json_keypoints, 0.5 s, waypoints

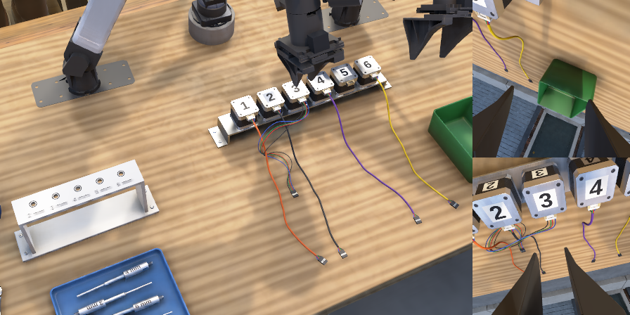R 299 60 131, 41 8 -91, -6 100 7, 28. L 310 326 115, 63 -20 -75, -1 96 -27, 75. Camera 948 -375 961, -52 25 -82, 38 93 5
{"right": {"points": [249.5, 49.6, 240.1, 300.3, 35.9, 129.6, 297.5, 83.5, 132.8]}, "left": {"points": [234.7, 350.2, 205.6, 309.8, 371.5, 102.8, 310.4, 279.9, 128.1]}}

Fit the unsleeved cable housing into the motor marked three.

{"right": {"points": [233.7, 41.2, 262.4, 286.2, 26.4, 152.9, 281.9, 73.8, 154.8]}, "left": {"points": [234.7, 350.1, 205.6, 309.8, 371.4, 102.7, 310.4, 279.9, 128.1]}}
